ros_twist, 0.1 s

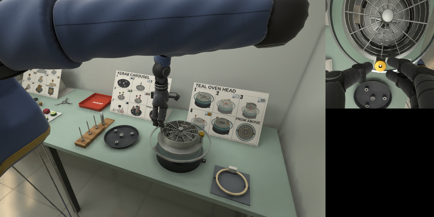R 535 -418 192, 0 0 -100, -100 -8 0, 28, tips 0 -26 177, 15 24 178, -15 24 178. Base. Camera -155 -699 725, 79 31 -53, 37 -93 0

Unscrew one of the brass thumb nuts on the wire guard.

twist: {linear: {x: -0.004, y: -0.006, z: -0.003}, angular: {x: 0.00, y: 0.00, z: -1.82}}
gripper: {position: 0.027}
thumb: {thumb_x: 0.000, thumb_y: 0.000, thumb_z: 0.000}
index: {index_x: 0.000, index_y: 0.000, index_z: 0.000}
middle: {middle_x: 0.000, middle_y: 0.000, middle_z: 0.000}
cmd_vel: {linear: {x: 0.000, y: 0.000}, angular: {z: 0.00}}
